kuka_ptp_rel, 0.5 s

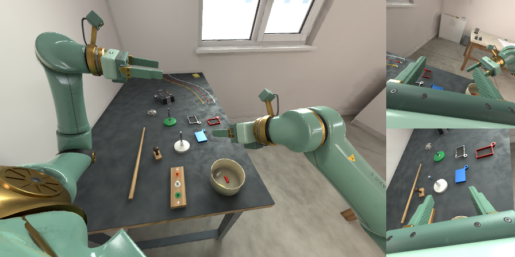R joints 79 10 -57 104 -144 81 2, 532 132 169, 26 76 -60, 85 -47 -23, 71. L joints 38 48 39 126 -115 101 -38, 482 355 337, 76 -61 -21, -62 -78 1, 95. Torso joints 170. Camera 217 47 449, 63 42 -65, 56 -83 0

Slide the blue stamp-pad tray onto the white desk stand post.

R: PTP_REL {A1 13.48, A2 -18.38, A3 -19.44, A4 -31.66, A5 0.97, A6 -7.70, A7 8.52}
L: PTP_REL {A1 -0.97, A2 -4.11, A3 -8.96, A4 -2.86, A5 -0.76, A6 -2.60, A7 0.26}
